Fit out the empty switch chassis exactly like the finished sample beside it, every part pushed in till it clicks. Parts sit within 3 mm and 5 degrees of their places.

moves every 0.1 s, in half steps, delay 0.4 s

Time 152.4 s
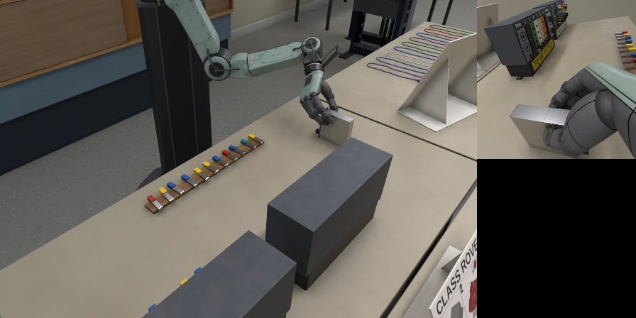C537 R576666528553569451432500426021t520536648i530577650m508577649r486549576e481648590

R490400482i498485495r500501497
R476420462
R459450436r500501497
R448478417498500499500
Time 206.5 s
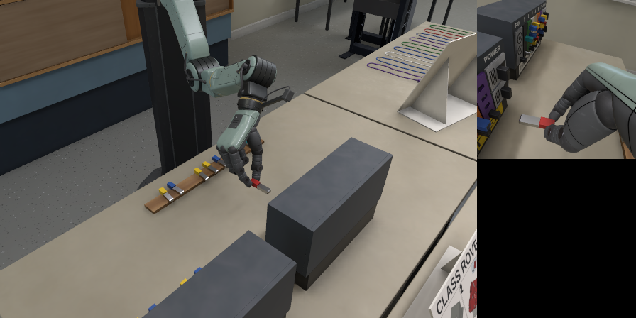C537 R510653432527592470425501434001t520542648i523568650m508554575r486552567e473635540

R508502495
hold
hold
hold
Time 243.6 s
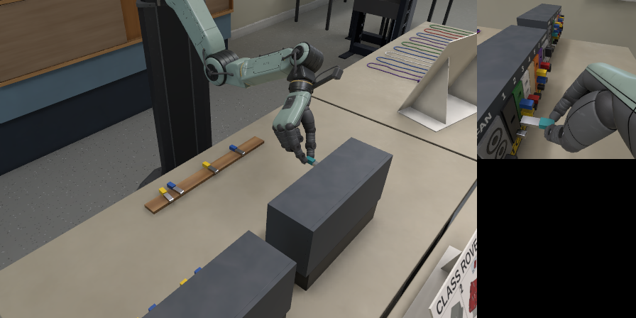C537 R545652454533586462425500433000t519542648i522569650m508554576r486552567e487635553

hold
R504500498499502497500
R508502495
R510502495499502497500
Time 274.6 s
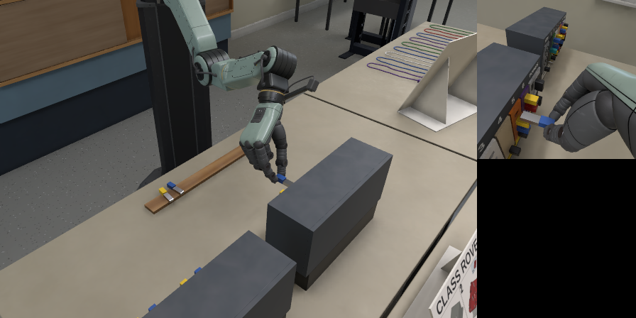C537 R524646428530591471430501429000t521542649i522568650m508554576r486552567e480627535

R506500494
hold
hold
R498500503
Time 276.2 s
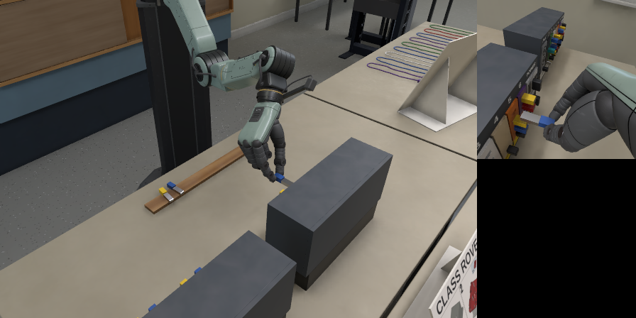C537 R523646430530591471429501429000t521542649i522568650m508554576r486552567e479629536

R506500494
R506500494
R506500494
R506500494
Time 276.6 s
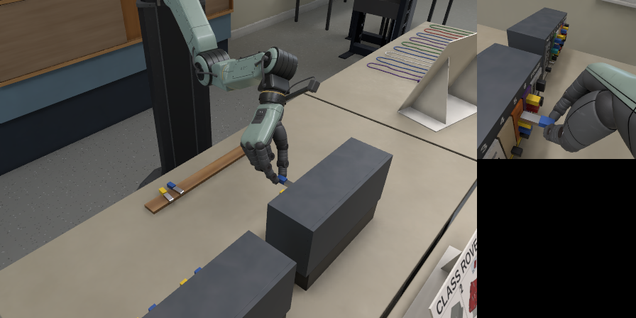C537 R525646428531591471430501429000t521542649i522568650m508554576r486552567e480627535

hold
hold
hold
R508500495
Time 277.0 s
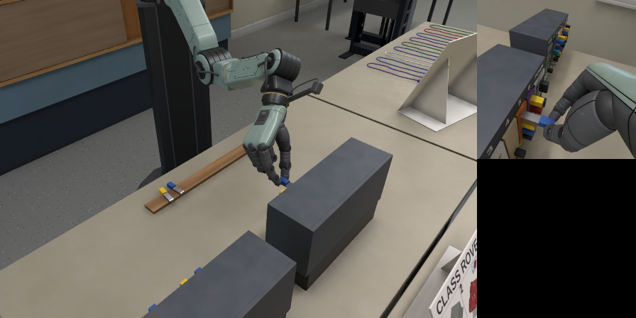C537 R526646427530591471430500429000t521542649i522568650m508554576r486552567e481626534

R513500489
R515498486
R517498484
R518498485
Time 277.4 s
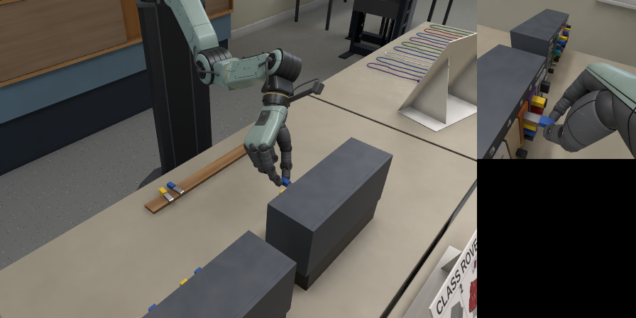C537 R526646426530591471430500429000t521542649i522568650m508554576r486552567e481625534

R517500487
R517500487
R513500489
R512500491
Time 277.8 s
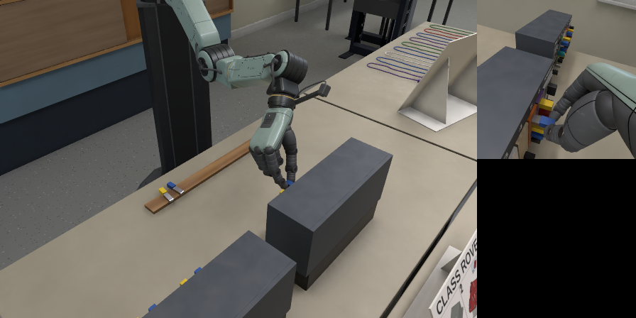C537 R529646423530591471430500429000t520542648i522569650m508554576r486552567e484622532

R511500493
hold
hold
hold
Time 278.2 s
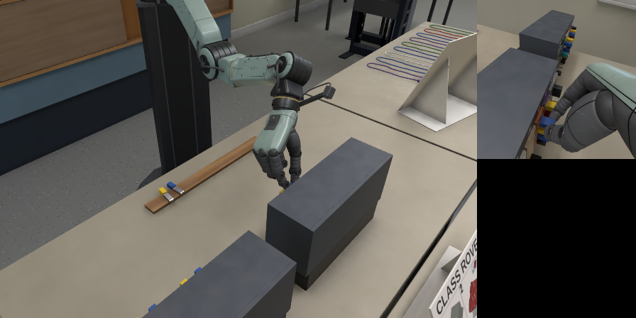C537 R532646421530591471430500429000t520542648i522569650m508554576r486552567e485619530

R501502498500500500500
hold
R504502498
hold
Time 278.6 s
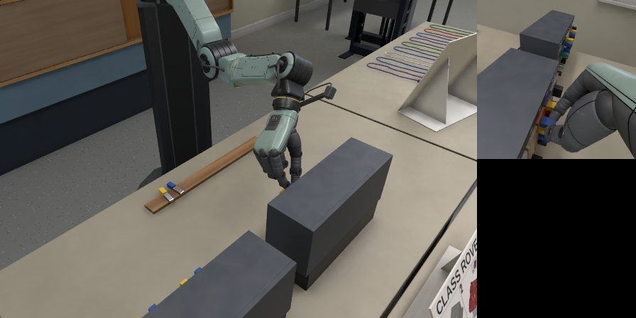C537 R532646421530591471429500429000t519542648i522569650m508554576r486552567e486618530

R501500498
hold
hold
hold
R500500500
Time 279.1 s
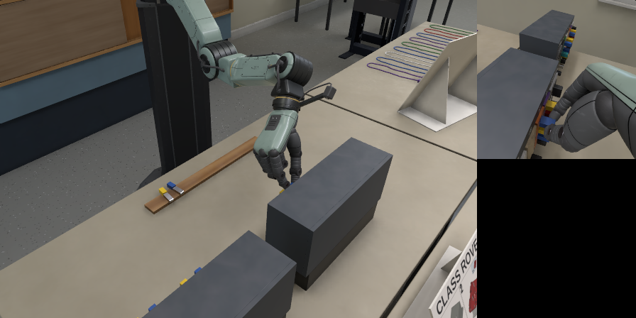C537 R531646421529591471429500429000t520542648i522569650m508554576r486552567e485619530

hold
hold
hold
Rt503515495i502485495
Rt501506498i500494498
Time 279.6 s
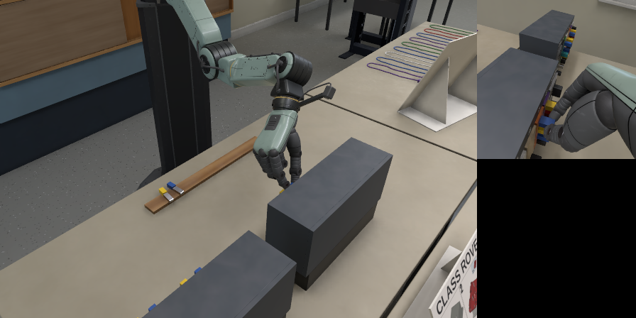C537 R531646421530591471430500429000t521542649i522568650m508554576r486552567e485619530

Rt500499500i500501500
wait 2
Rt501500500i500501500
Rt501498500i500503500
Rt500495500i499506500m500500502r500499503
Ri499507500m500497505r500498506
Rt499499500i498507500m500499508r500499506
R496502500i498507500m500500505r500499507
R473504514i498507501m500500503r500499506
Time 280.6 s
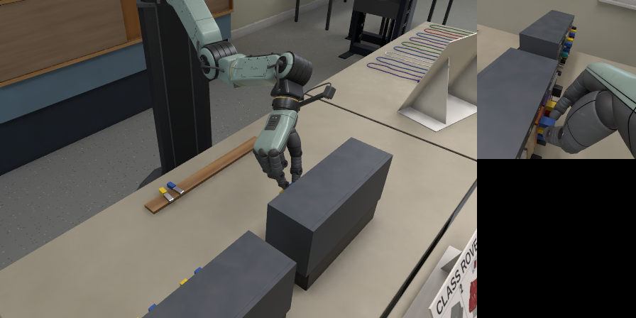C537 R531646421530591471429500429005t521538649i522571650m508554576r486552567e485619530

R447508533498500499500i498508501m500500503r500499505
R427516543499502497500i499505501r500499503
R416524543499504497500i500498500m500500503
R408530540498504499500i501496500m500500503
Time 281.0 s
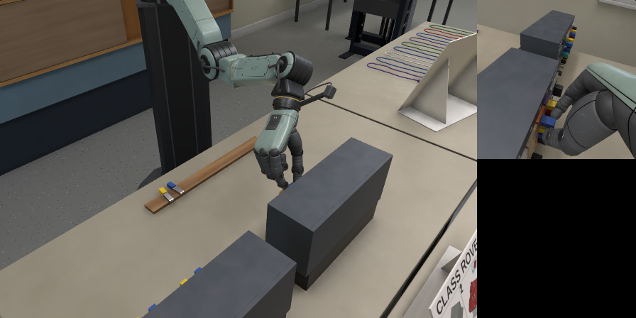C537 R531646422530591471430500429007t520536649i521573649m508552583r487550576e485619530

R405534538498506499500
R403534540498506499500i500498500m499501502
R403532540498506499500
R403530540500506500500m500500501
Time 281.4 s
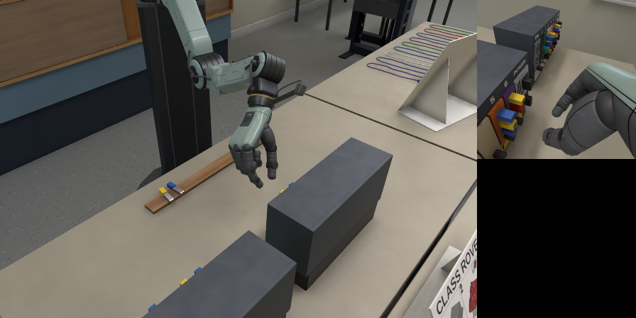C537 R515650431531590469428500430010t520536649i520579650m508552587r487548580e476632538

R403532540500506500500m500500501
R406532539498504499500
R406532539498504499500
R406530539498506499500
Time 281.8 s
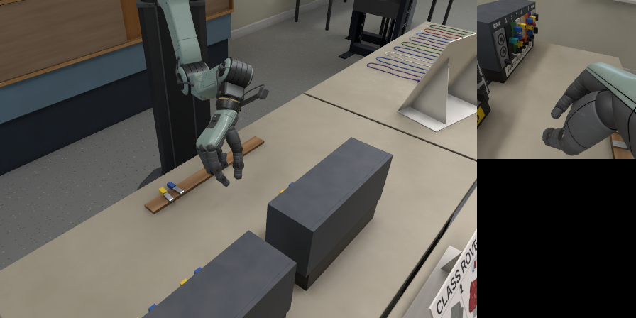C537 R494657439531589466426500433009t520536649i521576650m508553589r487548580e463643550

R406530539498506499500
R406530539498506499500
R408532540498506499500
R413530536498506499500
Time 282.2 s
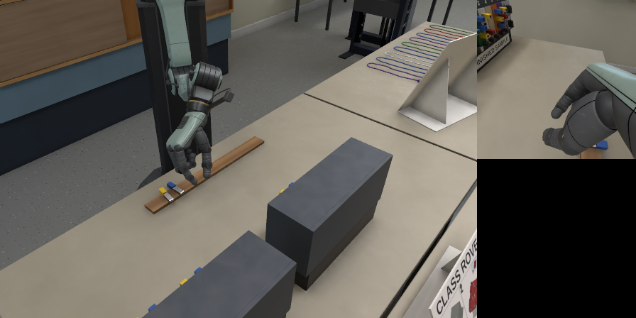C537 R473663447530588464423500436009t520536649i521576650m508552590r487548580e452651562

R422524532497506501500
R446518523497504501500
R475508511
hold
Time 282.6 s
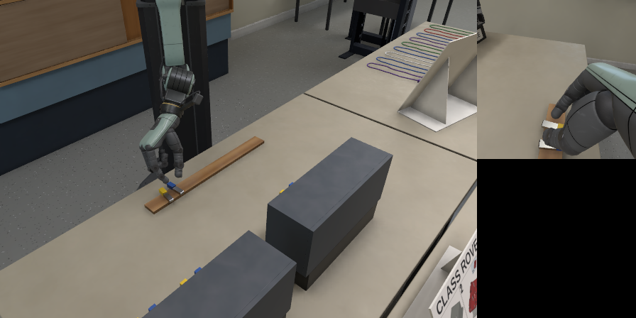C537 R453670456530587461421500439009t520536649i521576650m508552590r487548580e443655576

R501500498
hold
hold
R505510491
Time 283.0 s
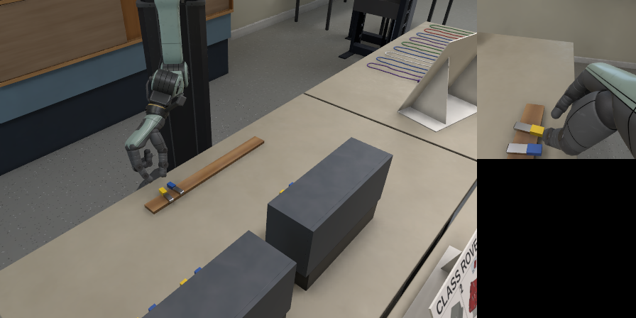C537 R443673460530587459420500441009t520536649i521576650m508552590r487548580e440657584

R511522481
R511530481
R508530486501500498500
R505528491
